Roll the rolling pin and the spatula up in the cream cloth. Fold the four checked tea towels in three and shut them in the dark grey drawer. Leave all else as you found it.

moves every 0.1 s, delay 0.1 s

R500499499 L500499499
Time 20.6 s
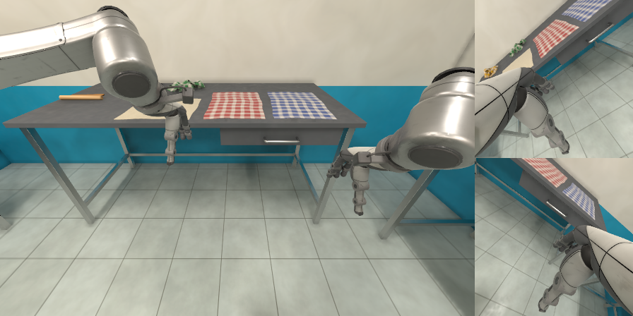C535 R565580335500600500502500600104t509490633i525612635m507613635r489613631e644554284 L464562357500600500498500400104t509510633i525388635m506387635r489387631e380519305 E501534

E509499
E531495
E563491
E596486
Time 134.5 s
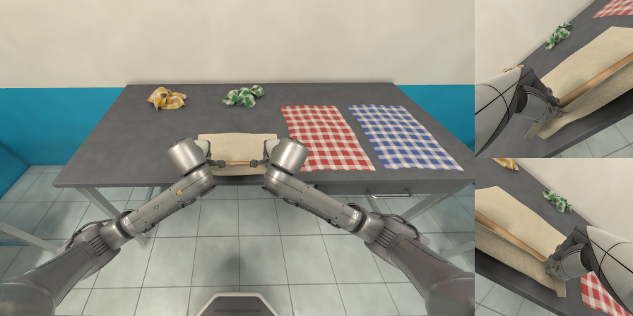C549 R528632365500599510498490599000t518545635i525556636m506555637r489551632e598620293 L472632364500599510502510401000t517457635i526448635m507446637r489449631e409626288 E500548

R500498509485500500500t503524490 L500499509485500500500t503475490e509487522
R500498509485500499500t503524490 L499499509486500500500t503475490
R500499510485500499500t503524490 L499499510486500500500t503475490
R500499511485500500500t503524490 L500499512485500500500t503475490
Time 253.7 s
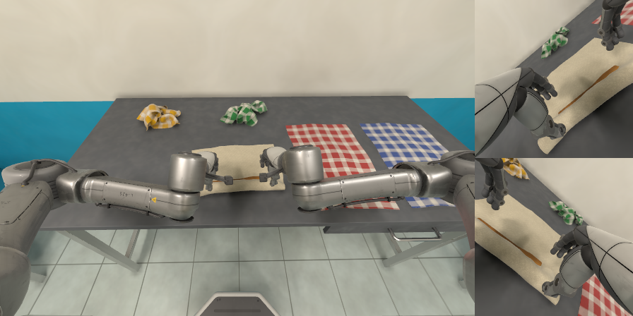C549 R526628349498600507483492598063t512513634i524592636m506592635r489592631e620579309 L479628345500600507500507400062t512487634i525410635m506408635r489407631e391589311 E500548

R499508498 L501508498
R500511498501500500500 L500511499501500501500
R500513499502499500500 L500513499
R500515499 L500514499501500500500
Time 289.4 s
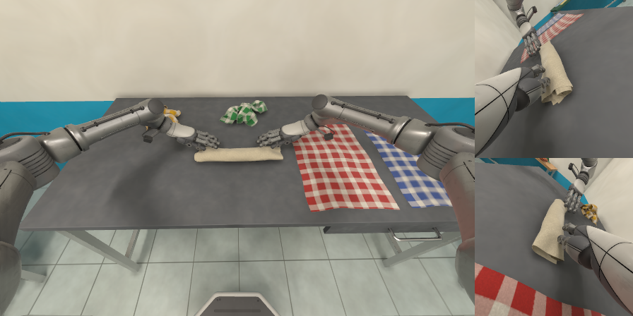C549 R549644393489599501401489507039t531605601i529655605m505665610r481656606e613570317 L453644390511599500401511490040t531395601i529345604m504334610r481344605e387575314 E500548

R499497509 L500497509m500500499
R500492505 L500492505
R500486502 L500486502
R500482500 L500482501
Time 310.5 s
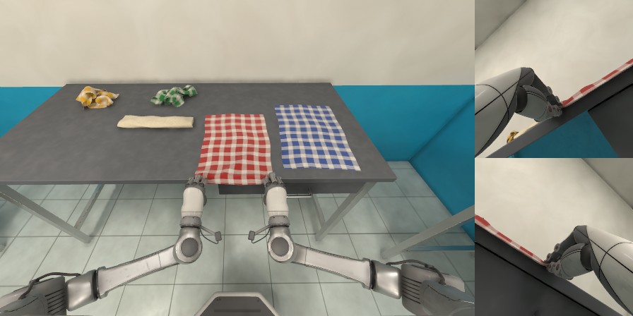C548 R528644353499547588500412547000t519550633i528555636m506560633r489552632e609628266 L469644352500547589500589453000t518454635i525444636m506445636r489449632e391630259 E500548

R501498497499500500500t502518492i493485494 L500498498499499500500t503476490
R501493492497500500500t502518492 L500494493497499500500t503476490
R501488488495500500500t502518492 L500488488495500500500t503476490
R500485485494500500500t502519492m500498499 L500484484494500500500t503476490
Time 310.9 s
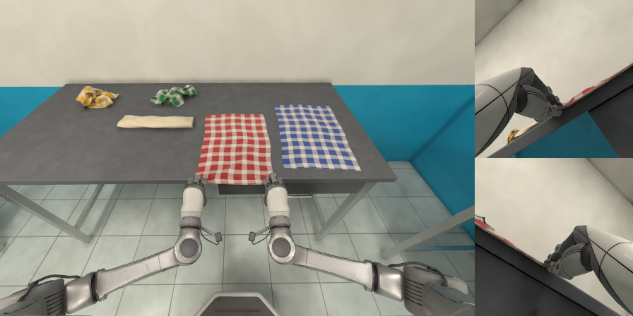C549 R528642350499550587500413550000t519550633i527556636m506560634r489552632e610628265 L469642350499549587500587451000t518454635i525444636m506445636r489449632e391630257 E500548

R500483483494500500500t502519492 L499483484494500500500t503476490
R501482484493500500500t502519492i494483493e504498495 L499483485493500500500t503476490e495498494
R501482487492500500500t502519492e503498498 L500481487492500500500t503476490e497498497
R500481488491500500500t502519492e501500499 L500481488491500500500t503476490e500500498
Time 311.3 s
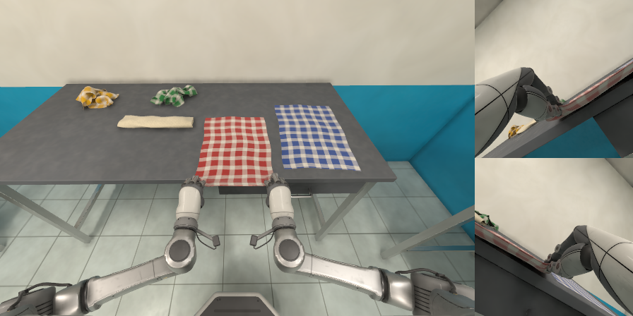C548 R528636344499559581500419559000t519551634i528556636m506561634r489552632e612628262 L469636343500558581500581442000t518454635i525443636m506445636r489449632e389630254 E500548

R500480489491501499500t502519492 L500480489491500500500t503476490
R500480492491501499500t502518492 L500479492491499500500t503476490
R500480496491500500500t502518492 L500480496491499501500t503476490
R501480502490500500500t502518492 L500480502490500501500t503476490
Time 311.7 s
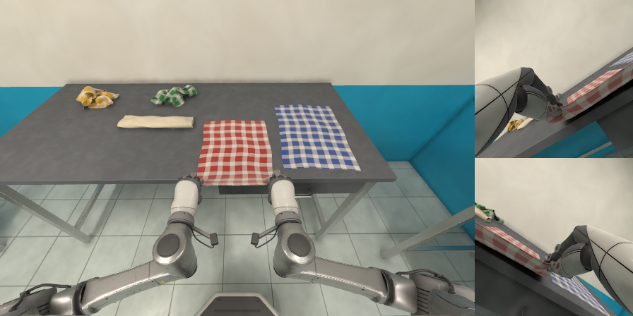C548 R528628340499569572499428569000t519551634i528557637m506561634r489552632e612629262 L469628339500569572501572431000t518454635i525443636m506445636r489449632e389630253 E500548

R501479507489501500500t502518492e491498522 L500479507489500500500t503476490e509499524
R500479512489501500500t502518492 L499479511489499500500t503476490e511498531
R500480514489500500500t502518492 L499480514489499500500t503476490
R500482516489500500500t502518492 L500483516488500500500t503476490
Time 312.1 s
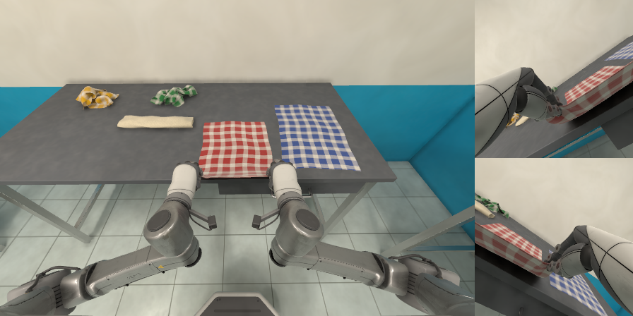C548 R528620343499580560500440580000t519551634i528557637m506561634r489552632e608628270 L469620343499580560501560420000t518454635i525443637m506445636r489449632e393630262 E500548

R500484519488500499500t502518492 L501485519488500500500t503476490
R500487524487500499500t502518492 L500487524488500501500t503476490
R500490528487500500500t502518492e489485535 L500490527487500501500t503476490e511485539
R500492527487501500500t502518492e490483533 L499492528486500500500t503477490e510484537
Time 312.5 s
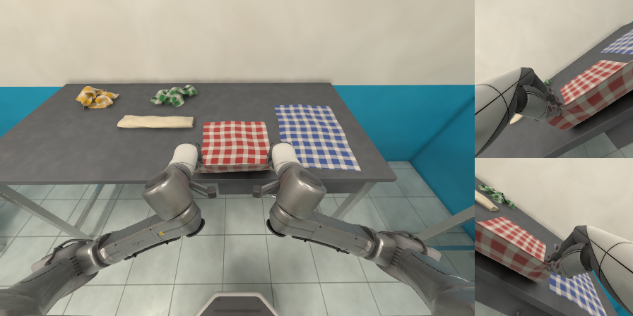C548 R528615352499590543499457590000t519551634i528557637m506561634r489552632e602625283 L469615352500590544500544410000t518453635i525443637m506445636r489449632e399627277 E500548

R501493521489501500500t502518492 L500493522488500500500t503477490e510487529
R501495510494500500500t502518492 L500495510t503477490e506493515
Rt502518492 Lt503477490e501498504
Rt502518492 Lt503477490
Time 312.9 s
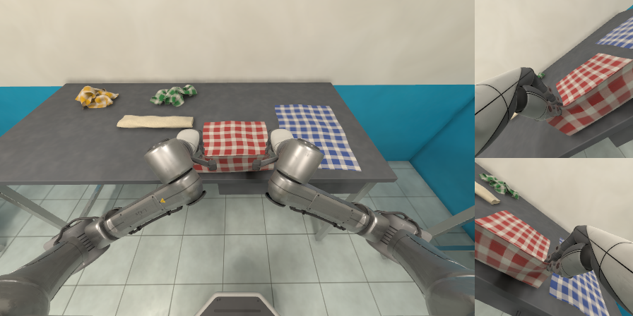C549 R528613359499595531499469595000t519551634i528557637m506561634r489552632e599619293 L469613358500595531500531405000t518453635i525443637m506445636r489449632e403622288 E500548

R500499499t502518492 Lt503477490
Rt502518492 Lt503477490
R500500500t502518492 Lt503477490
Rt502518492 Lt503477490
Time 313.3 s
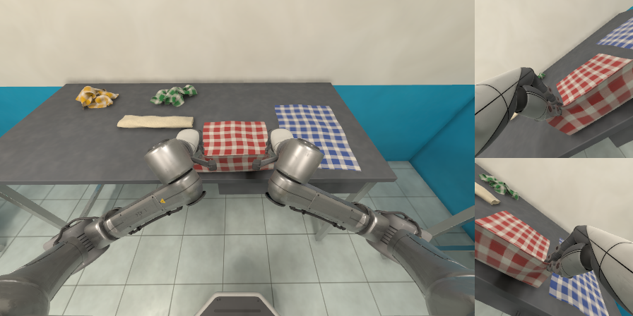C549 R528613359499595531499469595000t519551634i528557637m506561634r489552632e599619293 L469613358500595531500531405000t518453635i525443637m506445636r489449632e403622289 E500548

Rt502518492 Lt503477490
Rt502518492 Lt503477490
R500500503497500500500t502518492 L500500503497499500500t503477490
R501501511493500500500t502518492 L500502510493499500500t503477490
R501503518489500499500t502518492 L500503518489500500500t503477490
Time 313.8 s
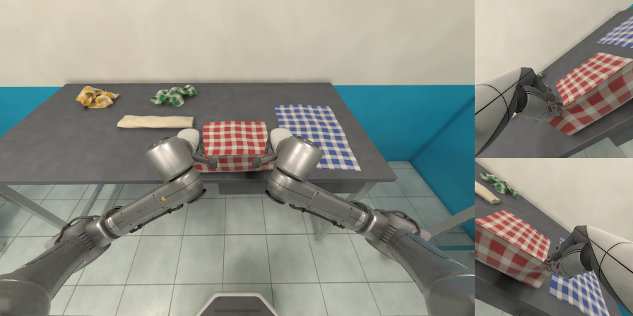C548 R528613360499596528499472596000t519551634i528557637m506561634r489552632e599619294 L469613360499596528501528404000t518453635i525443637m506445636r489449632e403622290 E500548

R500505524488500499500t502518492 L500504524488501500500t503477490
R500505528488500500500t502518492 L499505526488500500500t503477490
R500506529488500500500t502518492 L499506527488500500500t503477490
R500509530487500500500t502518492 L500509529487500500500t503477490e509484522
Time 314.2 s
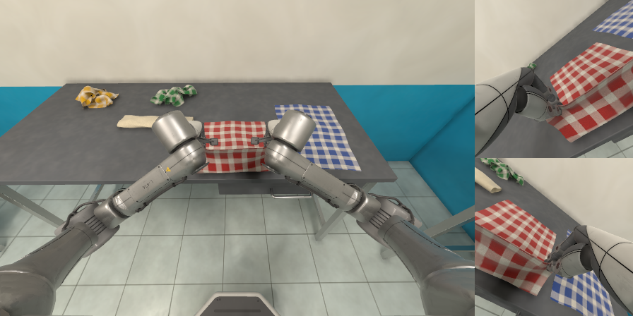C549 R528616370500599510499490599000t519551633i528557637m506561634r489552632e595615301 L469616369500599511501511401000t518453635i525443637m506445636r489449632e407618297 E500548

R501514533486500500500t502518492 L500514532486500500500t503477490
R501518534485500500500t502518492 L500518533485500500500t503477490
R500521532484500500500t502518492 L500521531484500500500t503477490i496518493
R501522529486500500500t502518492 L499522527486500500500t503477490
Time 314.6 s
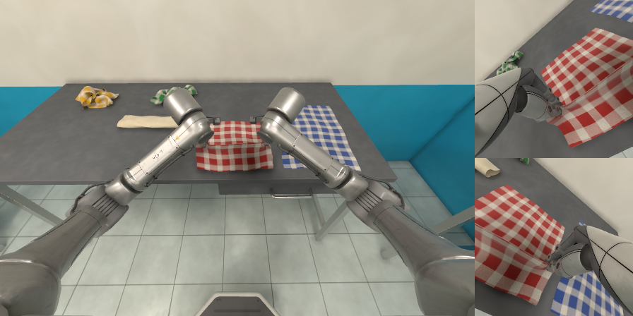C549 R528623383500599488499512599000t519551633i528557637m506561634r489552632e589609309 L469623382500599488501488401000t518453635i525443637m506445636r489449632e412612306 E500548

R501521522490500500500t502518492 L499521521490500500500t503477491
R501520517493501500500t502518492 L499521517493500500500t503477490
R501521514493501500500t502518492 L500520514494500500500t503477490
R501519512493500500500t502518492 L499519512493500500500t503477490
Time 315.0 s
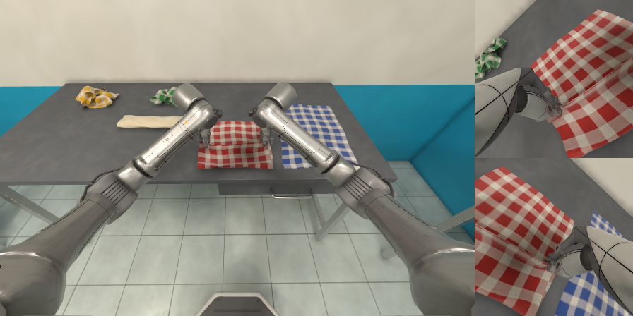C549 R528633392500596472499528596000t519551633i528557637m506561634r489552632e582604315 L469633390500596472500472404000t518453635i523442637m506446636r489449632e418607312 E500548

R501516510493500500500t502518492 L499516510493499500500t503477490
R500511506495500500500t502518492 L499511506495500500500t503477490
R501505502t502518492 L499504502498500500500t503477490
Rt502518492 Lt503477490
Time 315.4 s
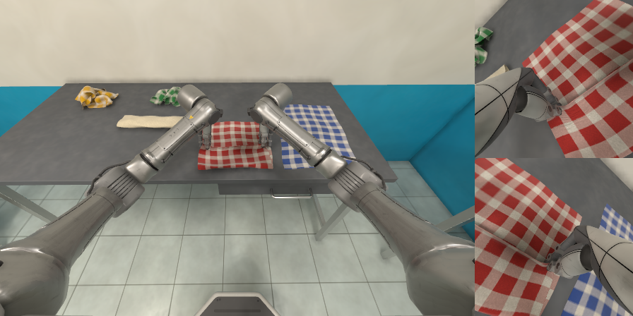C549 R528639395499593462499538593000t519551633i528557637m506561634r489552632e577601318 L468639394500593463500463407000t518453635i523442637m506446636r489449632e423604315 E500548

Rt502518492 Lt503477490
Rt502518492 Lt503477490
R501500499500500499500t502518492 Lt503477490
R501499499t501516493i494484494 Lt502479491i499517493m500506496r500499500
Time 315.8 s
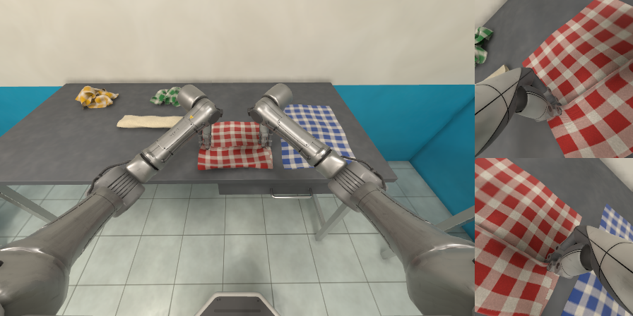C549 R528639396499593463499537593000t519551633i528557637m506561634r489552632e577601319 L469639394501593463501463407000t518453635i523442637m506446636r489449632e423604316 E500548

Rt500506496i496491496m500499500r500504500 L499499500t501489495i500510496m500501498r500496500
R500498500t499496500i496498498m500498501r500506500 L499498500t500498499i501505498m500499499r500496500
R500497501t498488501i498507500m500502502r500509500 L500497500t499506500i500497499m500495500r500492500
R501496501t499493501i498504499m501500502r500504500 L500497501t499504500i500501498m500497500r500496500
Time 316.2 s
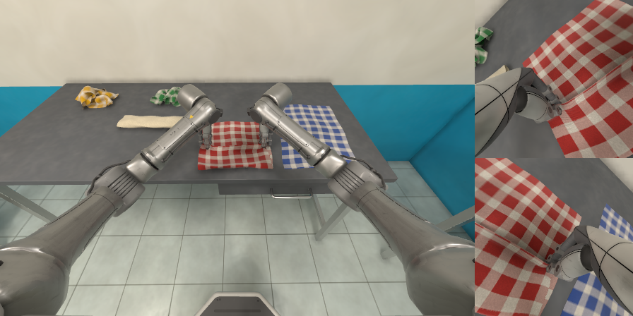C549 R528639396500593463500537593000t518547634i526556636m506558634r489557632e577601319 L468638394500593463501463407000t518453634i525441637m506444635r489445632e423604316 E500548

R501496500t499492501i498507498m501504502r500505500 L500496501t499507500i499498498m500495500r500495500
R500496501t500498500i499502499m500501500r500501500 L500495501t499503500i500499499m500498500r500498500
R499495501t499496500i500504500m500504500r500504500 L500495501t499505500i500495500m500496500r500495500
R499495501t500499500i501501501m500502500 L500495501t500503500i500497501r500497500
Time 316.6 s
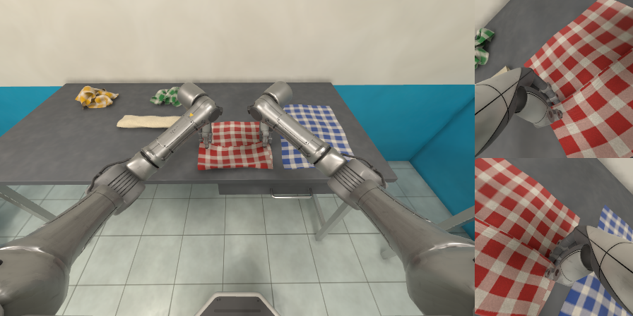C549 R528637397500593463500537593007t517539635i524563635m507562636r489562632e576600319 L468637395500593463501463407004t517460634i525440635m506439635r489439631e423603317 E500548

R500495502t499495500i500504500m500505500r500505500 L500495502t499505500i500494501m500494500r500494500
R500494503t500498500i500502500m500502500r500502500 L501494503t500502500i500497500m500497500r500497500
R500493504t499495500i500504500m500505500r500505500 L501493504t499505500i500495500m500495500r500495500
R500492503t500499500i500501500m500501500r500501500 L500492503t500502500i500498500m500498500r500498500
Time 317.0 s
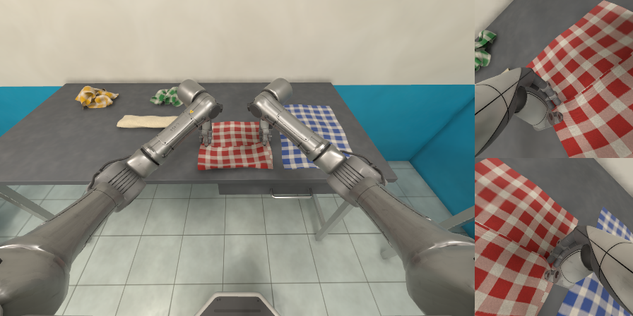C549 R528635398500593463499537593015t516535635i525566635m507566636r489566632e576599321 L468635397500593463501463407014t516464634i525434635m506434635r489433631e424601318 E500548

R500491502t499496500i500504500m500504500r500504500 L500491502t499505500i500496500m500496500r500496500
R500489500501500500500t500499500i500502500m500501500r500501500 L500489500501500500500t500502500i500498500m500498500r500498500
R500486499504500500500t499496500i500505500m500504500r500505500e505495502 L500486498504500500500t499505500i500495500m500495500r500495500
R501482497506500500500t500499500i500501500m500501500r500501500 L500482497506500500500t500502500i500498500m500498500r500498500
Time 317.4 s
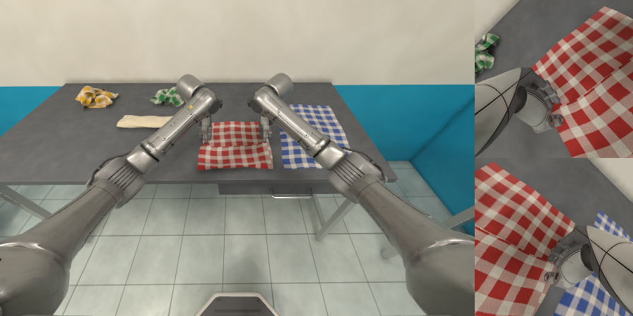C549 R528631399500593464499536593022t515532635i525570635m507570636r489570632e575597322 L468631398500593464501464407022t515469634i525430635m506430635r489429631e424599319 E500548

R501479495506500500500t499496500i500504500m500504500r500504500 L500479496506500500500t499505500i500495500m500495500r500495500
R500480494506500500500t500498500i500501500m500501500r500501500 L500479495506500500500t500502500i500498500m500498500r500498500
R500483494506500500500t499495500i500504500m500504500r500504500 L500483494506500500500t499505500i500495500m500495500r500495500
R500487492508500500500t500499500i500501500m500501500r500501500 L500487492508500500500t500502500i500498500m500498500r500499500
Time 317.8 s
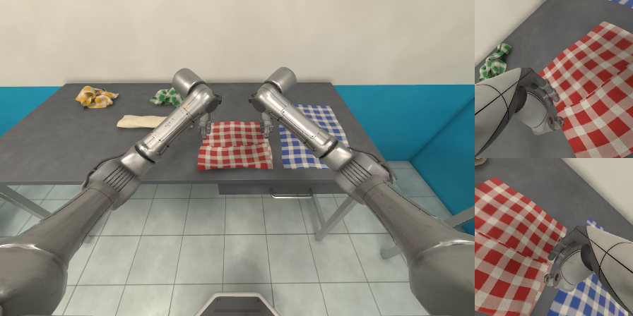C549 R528624398500596473500527596028t515528635i525573635m507573636r489574632e579596321 L468623397500596473501473404031t515473634i525426635m507425635r489425631e421600318 E500548

R500491486511500500500t499496500i500504500m500504500r500504500 L500491486511500501500t499505500i500496500m500496500r500496500
R500494478514500500500t500499500i500501500m500501500r500501500 L500494478514500501500t500502500i500498500m500499500r500498500e482517482
R500495469516500500500t499496500i500504500m500504500r500504500 L500496470515500500500t499505500i500495500m500496500r500495500
R499497463516500500500t500499500i500501500m500501500r500501500 L500497464515500500500t500502500i500498500m500498500r500498500
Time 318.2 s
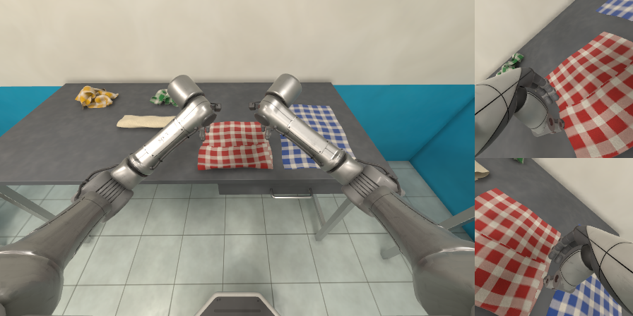C549 R528620392500600491500509600035t514525635i525576635m507576636r489577632e585602316 L468620391499600491501491400039t514477634i525422635m507422635r489421632e415605313 E500548

R500498459515500500500t499496500i500504500m500504500r500504500 L501498460515501500500t499505500i500496500m500495500r500496500
R500499457514499500500t500499500i500501500m500501500r500501500 L501498459515501500500t500502500i500499500m500498500r500499500
R500499458515500500500t499496500i500504500m500504500r500504500 L500499460515500500500t499504500i500496500m500496500r500496500
R500500463515500500500t500499500i500501500m500501500r500501500e515518471 L500500465515500500500t500502500i500498500m500498500r500498500
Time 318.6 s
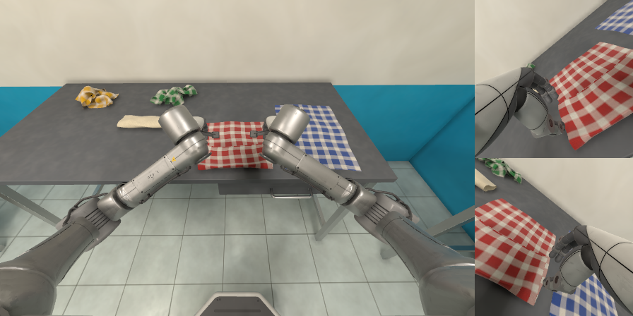C549 R528619376500599515499485599041t514522635i525580635m507579636r489580632e594613303 L468619375500599515501515401047t513481634i525418635m507417635r489417632e408616300 E500548

R500500470515500500500t499496500i500504500m500504500r500504500e514514474 L500501471515500500500t499504500i500495500m500496500r500495500
R500501479512500500500t499494500i500506500m500506500r500506500 L501500480512500500500t499507500i500493500m500493500r500493500
R499501490t499491499i500509500m500509499r500509500 L501500490506500500500t499509500i500491500m500491500r500490500
Rt498489499i500510500m500510499r500510500 Lt498511500i500490500m500489500r500490500
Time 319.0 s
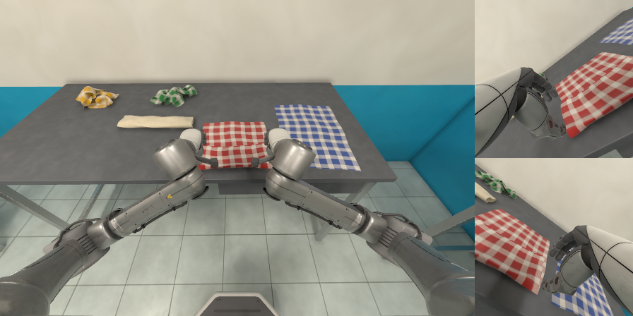C548 R528619366499594535500465594052t513517635i525586636m507585636r488586632e599620292 L469618366500594534501534406060t512487634i525411635m507411635r489410632e403623288 E500548

Rt498489500i500510500m500511500r500511500 Lt498511500i500489500m500489500r500490500
Rt498489500i500511500m500511500r500511500 Lr500493500
Rm500508500
hold
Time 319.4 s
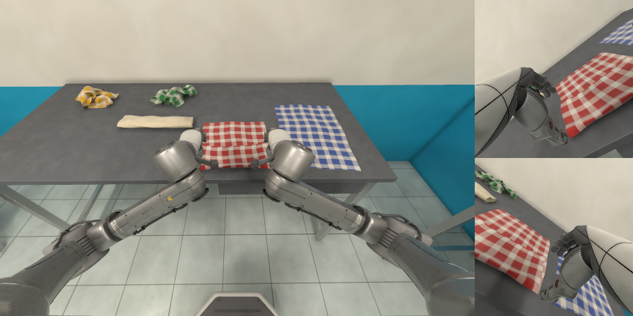C549 R528619366499594534500466594080t511503634i525599636m507599635r488600632e599621291 L469619366500594534501534406085t510499634i525399635m507399635r488399632e403624286 E500548

R500501498502500500500t500498500i500502500m500502500r500502499 L500502499501500500500i500499500m500499500r500499500
R500506497504500500500t500498500 L499506498504500500500
R500511496505500500500t500498500i500502500m500502500r500502500 L499511495505500500500t500501500i500499500m500499500r500499500
R499515494506500500500 L500514494506500500500e492506483
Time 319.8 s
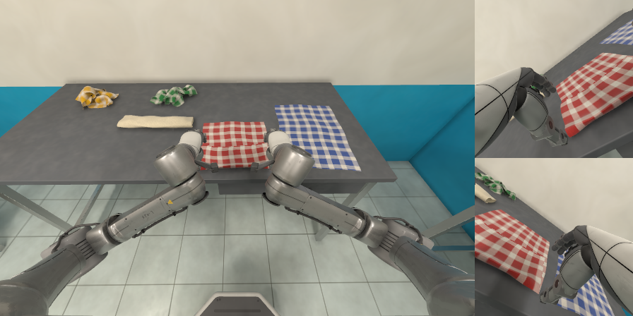C549 R528621366499593538500462593087t510500634i525603636m507602635r488603631e600621290 L468620365499593538501538407086t510500634i525398635m507398635r488398632e402625284 E500548

R499518494506500500500t500498500i500502500m500502500r500502500 L499517493506500500500t500501500i500499500m500499500r500498500
R500520494506500500500 L499520494506500500500
R500521494506500500500t500498500i500501500m500502500r500502500 L499521494506500500500t500501500i500499500m500498500
R500522494506500500500i500501500e505507482 L499522494506500500500
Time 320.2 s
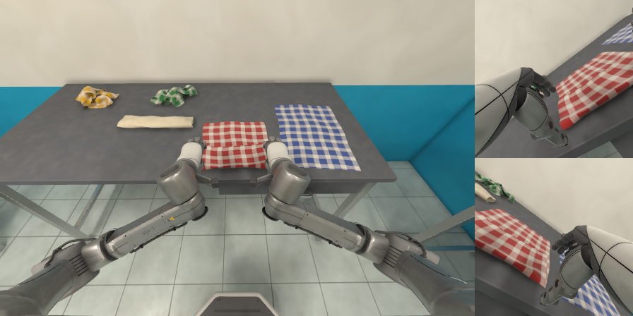C549 R528629364500589546500454589091t510497634i525605636m507604635r488605631e602626282 L468628364499589545501545411088t510501634i525397635m507397635r488396632e399628276 E500548

R499522494506500500500t500498500i500502500m500502500r500502500 L499522494506500500500t500502500i500499500r500499500
R499522495506500500500t500499500i500501500 L499521494506500500500
R499520496506500500500t500499500i500501500m499502500r500502500 L499520495506500500500i500498500m500499500r500498500
R500518496505499500500t500499500 L500518496506501500500e496503485
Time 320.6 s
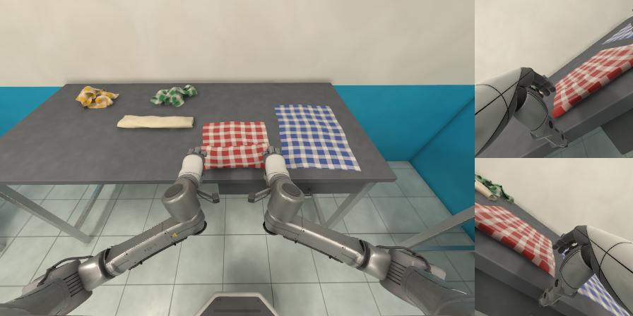C548 R528638363500585553500447585095t510495634i525607636m507606635r488607631e603629274 L468638362499585553501553415092t510503634i525395635m507395635r488395632e398631266 E500548

R500517497504499500500m500501500 L500517497505501500500e497502489
R500516499 L499516498e499502492
R500514499 L499514499
R500513499 L500513500
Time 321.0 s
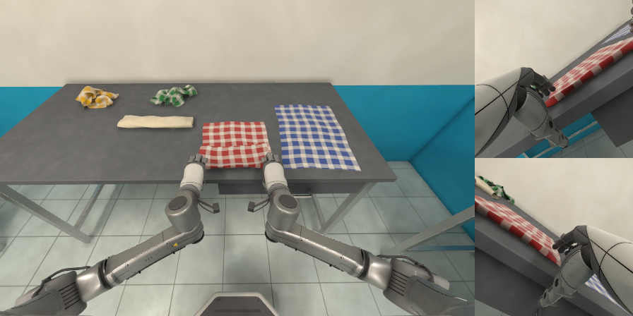C548 R527645362500582557499443582097t509494634i525607636m507607635r488608631e603631269 L467645361499582558500558418093t510503634i525394635m507395635r488394632e397633261 E500548

R501512499 L500512499
R500508499 L500508499
R500504499501500500500t500503500i500498500m500498500r500497500e500500500 L500504499t500499500i500503500m500502500r500502500
R500502498503500500500t500505501r500494500e501499499 L500502498502500499500t500498500i499502500m500501500r500505500
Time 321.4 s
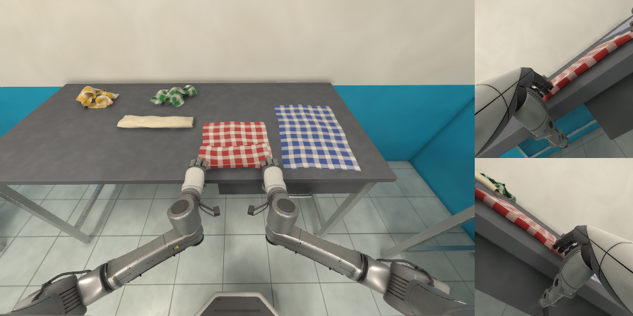C548 R527650362500582557499443582097t509495634i525607636m507608635r488608631e603632267 L467649361499582558500558418093t510503634i525394635m507394635r488394632e398634259 E500548

R500501497504500500500t500500499i500499500m500499500r500499500e501500497 L500501497503500500500t500493501i499505501m500503500r500506500
R500500496504500501500t500502500i500496500m500496500r500498500 L500501496504500500500t500500499i500503500r500500499
R500500496503500501500t501503499i500495500m500495500r500496500 L500501496504500500500t500498499i500505500m500505500r500501500
R500500495503500500500t501505500i500495500m500495500 L500500495504500500500t500499499i500505500m500505500r500502500
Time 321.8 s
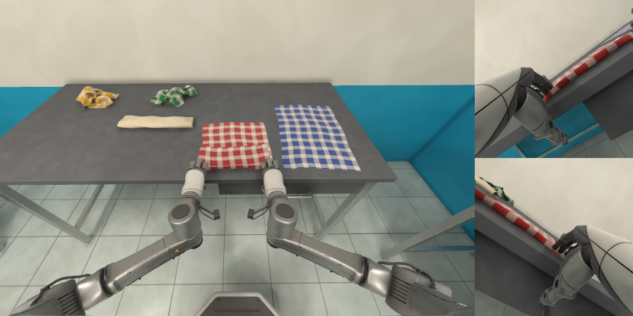C548 R527650361499578562500438578091t510498634i525604635m507606635r488604631e603632265 L467650360499578562500562422088t510500634i525396635m507395635r488398631e398634257 E500548

R500500495504500500500t501505500i500494500m500494500r500495500 L500500495504500500500t501495500i500506500m500505500r500505500
R500500495504500500500m500494500 L500500495503500500500i500506500m500505500r500504500
R500500495504500500500t501505500i500494500m500495500r500496500 L500500496503500500500t501495500i500506500m500505500r500505500
R500500496504500500500m500495500 L500500496504500500500i500505500m500505500
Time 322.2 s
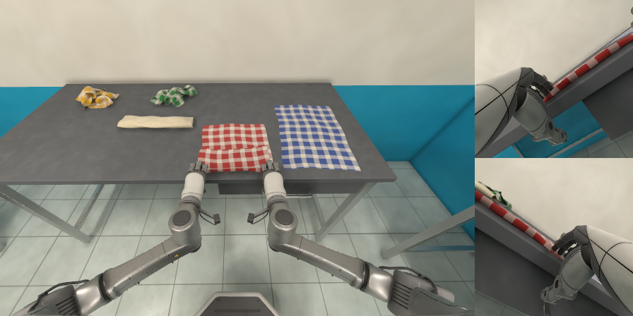C548 R527650360499575566500434575080t511504634i525599635m507600635r488598631e603633263 L468650359499575566500566425078t511495634i525401635m507400635r488402631e398635254 E500548

R500500496504500500500t500506500i499496500m500498500r500495500 L500500496504500500500t501495500i500507500m500505500r500505500
R500499496504500500500t500501500i500498500r500499500 L500499496504500499500m500505500r500503500
R500499496504500500500t500503500i500495500m500496500r500497500 L500499496504500499500t501495500i500507500m500505500r500504500
R500499496504500500500t500503500i500494500m500495500r500496500 L500500496504500500500m500505500
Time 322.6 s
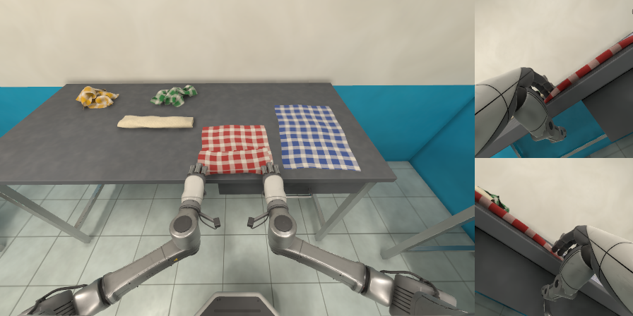C548 R527650358499571571500429571072t512508634i525596635m507598635r488595631e604633261 L468650358499571571500571429068t512490634i525406635m507405635r489408631e398635252 E500548

R500499496503500500500t501505500i500494500m500495500r500495500 L500500497503500500500t501496500i500506500m500505500r500504500e497499500
R500499496503500500500i500495500m500495500r500496500 L500499497503500500500m500505500
R500499497504500500500t501505500i500494500m500495500r500495500 L500499496504500500500t501496500i500506500m500505500r500505500
R501499497504500500500m500495500 L500499496504500500500i500505500m500505500
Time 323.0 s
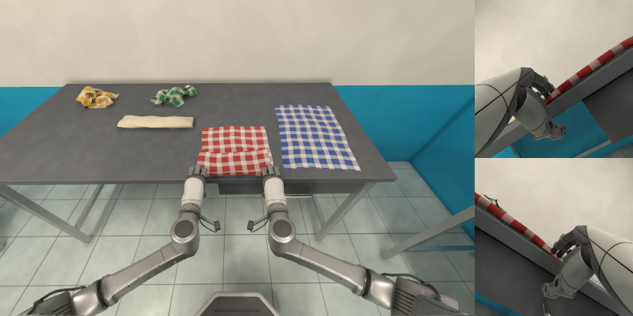C548 R527649357499567574500426567062t512513634i525590635m507592635r488589631e604634259 L468649357499567575500575433059t513486634i525411635m507410635r489412631e397635251 E500548

R501499496504500500500t501504500i500494500m500495500r500495500 L500499496504500500500t501496500i500505500m500505500r500504500
R500499496504500500500t501503500m500495500 L500499497504500500500i500505500m500505500r500503500
R500498497504500500500t501504500i500495500m500495500r500495500 L500499497504500500500t501497500i500505500m500505500r500504500
R500498497504500500500i500495500m500495500 L500499497504500500500t501497500i500505500m500505500
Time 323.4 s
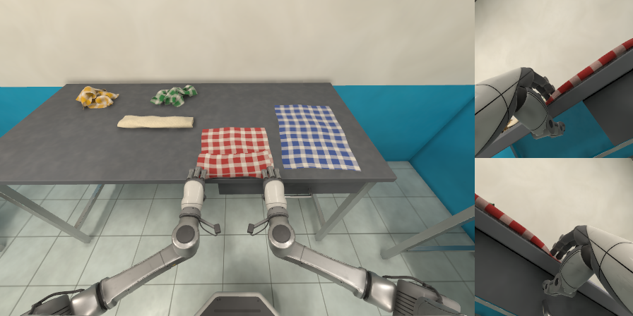C548 R528649356499562578500422562052t513518634i525585635m507586635r489584631e604634258 L468649356499562579500579438050t513482634i525416635m507415635r489417632e397635250 E500548

R500499497504500500500t501503500i500495500m500495500r500495500 L500499496504500500500t500497500i500505500m500505500r500504500
R500499497504500500500t500503500i500495500m500495500r500497500 L500499496504501500500t500497500i500505500m500505500r500503500
R500498497504500500500t500503500i500495500m500495500r500496500 L500499497504501500500t500497500i500505500m500505500r500505500
R500498497504500500500t500503500i500495500m500495500r500497500 L500499497503500500500t500497500i500505500m500505500
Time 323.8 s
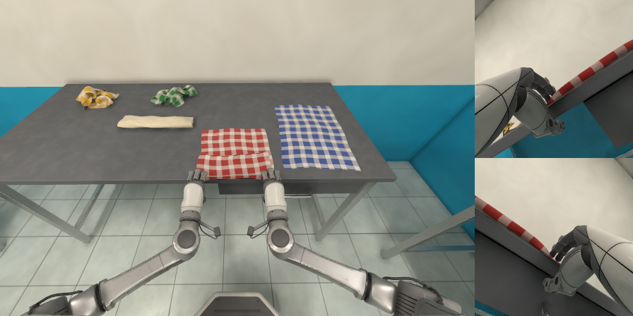C548 R528648355499557582500418557043t514522634i525580635m507581635r489579631e604634258 L468648355499557582500582443043t514478634i525420635m507419635r489421632e397635249 E500548

R500498497504500500500t500503500i499495500m500495500r500495500 L500498497503500500500t500497501i499505500m500506500r500505500
R500498497504500500500t500503500i499495500m500495500 L500498497504500500500t500497501i499505500m499506500r500503500
R500498497504500500500t500503501i500495500m500495500r500495500 L500498497504500500500t501496501i500506500m499506500r500504500
R500498497504500500500t500503501i500495500m500494500r500497500 L500498497504500500500t501495500i500505500m500506500
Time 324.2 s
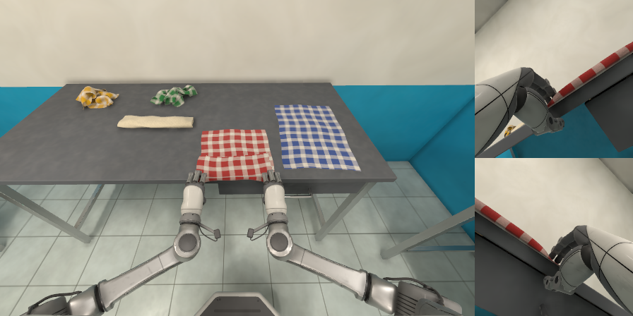C548 R528647354500552585500415552034t514525634i525574636m507576636r489574631e604634257 L468647354499552585500585448034t514475635i525425636m506424636r489427632e396635249 E500548

R500498497504500500500t501504500i500494500m500494500r500496500 L500498498504500500500t501494499i500506499m500507499r500504500
R500499497503500500500t501506500i500496500m500495500 L500499498504500500500t501495499i500504499m500503499r500505500
R500499498503500500500t500504499m500498499r500496500 L500499498503500500500t501490497i499507498m500504498r500505500
Rt501510498i499494498m500496498r500494500 Lt500499500i500503500m500503499r500500499
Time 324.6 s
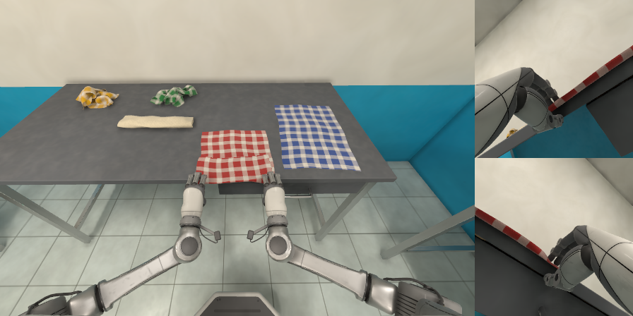C548 R528647354500547588500412547024t515530634i525570636m507571636r489569631e605634257 L468647353499547588500588453023t516468634i525429635m506428636r489432632e396635249 E500548

Rt500502500i500498499m500497499r500500499 Lt500499500i500501500m500502500r500501500
Rt500503499i500496499r500499500 Lt500493498i499505498m500504499r500502500
Rt500508498i499493498m500496499r500496500 Lt501483495i499510497m500507498r500503500
Rt500498501i500500501m500499500r500501500 Lt501484495i499511497r500503500
